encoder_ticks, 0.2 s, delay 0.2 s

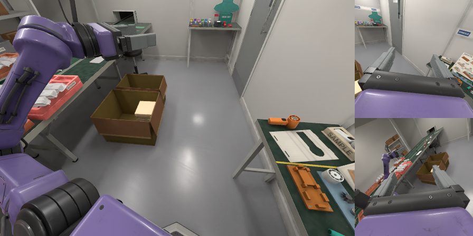R joints 145 107 93 141 131 58 -4, 293 -188 1429, 47 88 -7, 81 -47 -36, 94. L joints 144 98 84 129 -73 -55 -148, 461 312 1442, 92 -39 -7, -39 -92 -4, 94. Torso joints 826. Base. Camera 124 36 1544, 63 30 -72, 44 -90 0
3700,3269,3107,3652,3533,2706,2000,94,3681,3161,3006,3510,1220,1421,368,94,826,0,0,2048

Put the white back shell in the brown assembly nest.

3699,3272,3105,3651,3533,2709,1994,94,3678,3157,3003,3509,1214,1426,369,94,826,5,0,2039
